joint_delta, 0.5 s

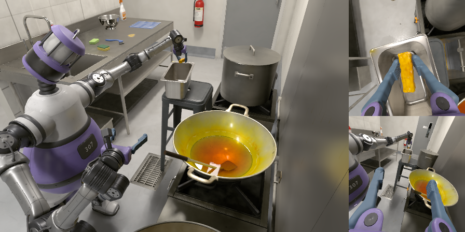R joints 54 22 -15 97 -65 85 -34, 467 -90 655, -18 98 -13, 98 18 -5, 100. L joints 51 85 -17 54 47 -95 -127, 318 879 548, 6 45 -89, 99 8 11, 26. Torso joints 68. Camera 847 -606 1172, -31 76 -57, 93 37 -1

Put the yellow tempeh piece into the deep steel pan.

L338593413533726632555498
